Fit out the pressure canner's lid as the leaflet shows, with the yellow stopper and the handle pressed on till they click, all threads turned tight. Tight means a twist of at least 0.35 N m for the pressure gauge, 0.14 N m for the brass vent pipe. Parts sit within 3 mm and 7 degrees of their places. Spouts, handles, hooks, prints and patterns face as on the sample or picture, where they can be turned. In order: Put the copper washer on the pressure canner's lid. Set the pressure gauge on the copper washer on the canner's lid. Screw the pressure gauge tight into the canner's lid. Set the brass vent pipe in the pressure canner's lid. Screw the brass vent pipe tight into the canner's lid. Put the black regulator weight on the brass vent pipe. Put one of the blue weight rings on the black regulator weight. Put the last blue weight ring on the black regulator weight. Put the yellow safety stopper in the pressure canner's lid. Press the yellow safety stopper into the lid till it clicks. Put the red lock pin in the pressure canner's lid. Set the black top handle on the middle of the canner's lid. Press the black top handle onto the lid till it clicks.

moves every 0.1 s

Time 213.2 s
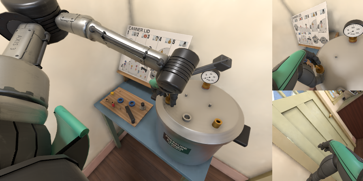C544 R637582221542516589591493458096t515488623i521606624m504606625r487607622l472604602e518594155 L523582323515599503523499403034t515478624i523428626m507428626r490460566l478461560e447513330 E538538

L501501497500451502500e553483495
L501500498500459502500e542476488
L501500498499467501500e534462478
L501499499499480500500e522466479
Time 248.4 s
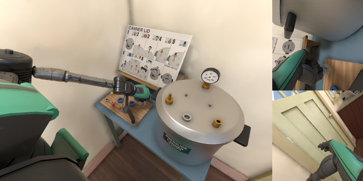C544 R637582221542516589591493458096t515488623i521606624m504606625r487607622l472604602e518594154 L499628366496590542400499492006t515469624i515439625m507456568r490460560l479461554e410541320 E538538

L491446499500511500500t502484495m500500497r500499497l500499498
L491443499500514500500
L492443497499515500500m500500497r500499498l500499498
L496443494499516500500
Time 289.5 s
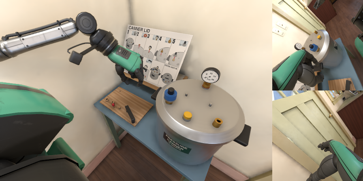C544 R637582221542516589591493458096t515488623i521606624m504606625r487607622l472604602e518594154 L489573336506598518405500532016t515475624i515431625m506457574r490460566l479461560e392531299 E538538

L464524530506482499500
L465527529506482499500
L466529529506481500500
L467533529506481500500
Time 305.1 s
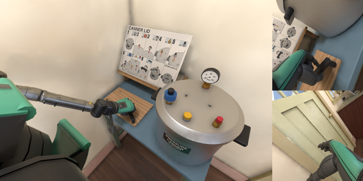C544 R637582221542516589591493458096t515488623i521606624m504606625r487607622l472604602e518594155 L480641352503593535407516466010t515472625i515437626m506457574r490459566l478461559e397542307 E538538

Lt500498500i500504499
Lt501492498i502510497m500500498r500500498l501500499
Lt502485495i503515494m500500497r500500497l501500497
L500498499t502482494i503517494
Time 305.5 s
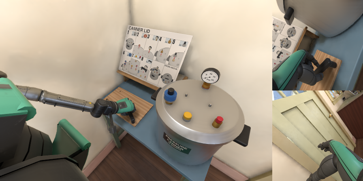C544 R637582221542516589591493458096t515488623i521606624m504606625r487607622l472604602e518594155 L480641352503593535407516466008t515471624i516439625m506457572r490459564l479461558e397542307 E538538

L500492498t502481494i502517494m500500497r500500497e495499495
L500484498m500500497r500500497l500500498e491496490
L500472497500499500500m500500497l500500498
L500461498500498500500m500500497r500500497l500499498
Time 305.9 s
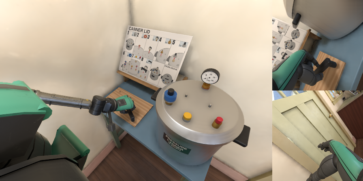C544 R637582221542516589591493458096t515488623i521606624m504606625r487607622l472604602e518594155 L481633351503593536408517465008t515471624i515439625m506456569r490460561l479460555e394541303 E538538

L502451499500496500500m500500497l501499498
L505446500500495500500m500500497r500499497l500499498
L508444501500495501500
L510444502500495500500m500500497r500499498l500500498
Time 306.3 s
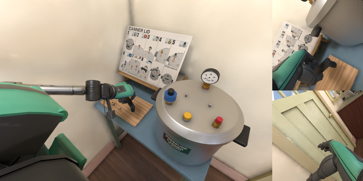C544 R637583221542516589591493458096t515488623i521606624m504606625r487607622l472604602e518594155 L483610352500593536410516459008t515471624i515439625m506456566r490459558l479459553e389536295 E538538

L514444503499494500500
L517445503500494500500m500499497r499499498l500499498
L522447503500494500500
L526449502500494500500
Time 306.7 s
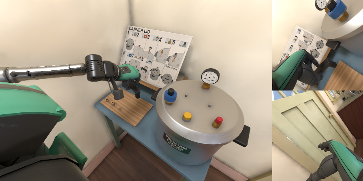C544 R637582221542516589591493458096t515488623i521606624m504606625r487607622l472604602e518594155 L491588353498593536414517451008t515471624i515439625m506455563r490458556l478458551e390534297 E538538

L531452501500493500500
L536456498500493500500
L541462494500493500500
L545467491500493500500
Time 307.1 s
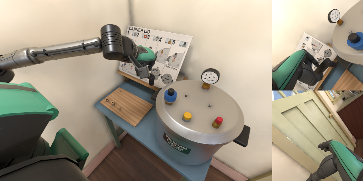C544 R637582221542516589591493458096t515488623i521606624m504606625r487607622l472604602e518594155 L506570351494593535420516443008t515471624i515439625m506455563r490458556l478458551e402535312 E538538

L548473486501493499500
L549480481501493500500e560492540
L549487475501494500500e564489533
L549492471501494500500e566490527
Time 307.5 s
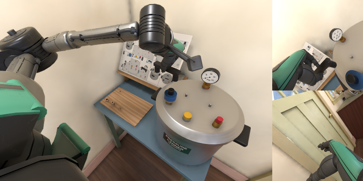C544 R637582221542516589591493458096t515488623i521606624m504606625r487607622l472604602e518594155 L526563343491593535425517436008t515471624i515439625m506455563r490458556l478458551e426532329 E538538

L547498468500495500500
L543504468500495500500
L537506469500496499500
L531510471500496500500
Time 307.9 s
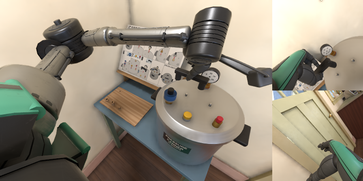C544 R636582221542516589591494458096t515488623i521606624m504606625r487607622l472604602e517594155 L543564329489593534430517430008t515471624i515439625m506455563r490458556l478458551e452530334 E538538

L524513476500497500500e538499499
L518515481e529502497
L510516489500499500500e517505498
L504516495
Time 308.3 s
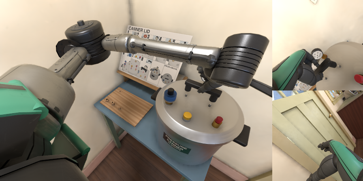C544 R637582221542516589591494458096t515488623i521606624m504606625r487607622l472604602e518594155 L549571323487593534432517428008t515471624i515439625m506455563r490458556l478458551e465532334 E538538

L500510499
hold
L500500500
hold
L500500500
